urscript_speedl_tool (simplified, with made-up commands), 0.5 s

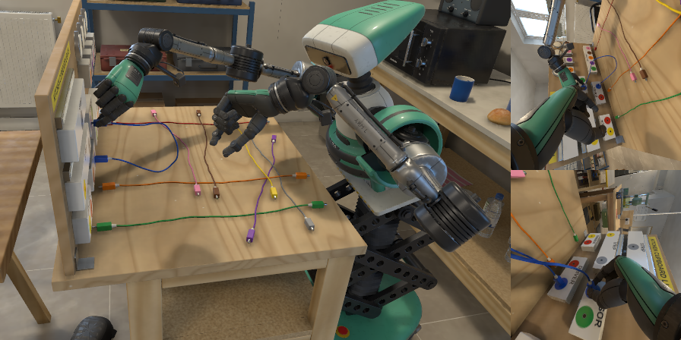R -300 416 895, -69 70 -18, 26 0 -97, 0, tips 19 37 124, 17 59 125, 7 45 62, -10 43 56, -22 42 51. L -30 389 766, -58 71 -40, 57 0 -82, 18, tips 16 -24 125, 15 -70 125, 6 -43 74, -10 -40 66, -21 -39 60. Base. Camera 569, 4 50 87, 100 -9 0

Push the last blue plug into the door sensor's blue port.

right: speedl(in_tool([-0.006, -0.002, 0.008, 0.00, 0.00, 0.00]), a=5)
right: rq_move(255)
right: set_thumb([0.000, 0.000, 0.000])
right: set_index([0.000, 0.000, 0.000])
right: set_middle([0.000, 0.000, 0.000])
right: set_ring([0.000, 0.000, 0.000])
right: set_little([0.000, 0.000, 0.000])
left: speedl(in_tool([0.000, 0.000, 0.000, 0.00, 0.00, 0.00]), a=5)
left: rq_move(207)
left: set_thumb([0.000, 0.000, 0.000])
left: set_index([0.000, 0.000, 0.000])
left: set_middle([0.000, 0.000, 0.000])
left: set_ring([0.000, 0.000, 0.000])
left: set_little([0.000, 0.000, 0.000])
set_base([0.000, 0.000, 0.000])
